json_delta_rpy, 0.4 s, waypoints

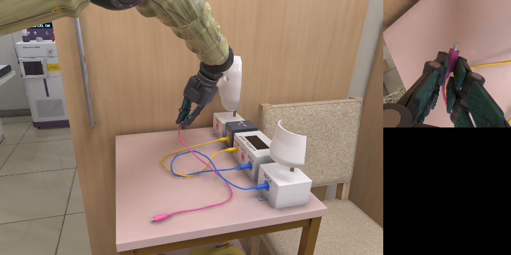R 795 201 911, -31 33 -89, 58 -67 -45, 11. Base. Camera 526 -626 1253, 30 87 -39, 94 -33 1

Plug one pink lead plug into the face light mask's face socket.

{"arm": {"position": {"x": 51.8, "y": 55.8, "z": -46.2}, "rotation": {"roll": 5.1, "pitch": 3.5, "yaw": -36.1}, "grip": 0.00}, "base": {"forward": 0.2, "left": 0.0, "turn_left": 0.0}}
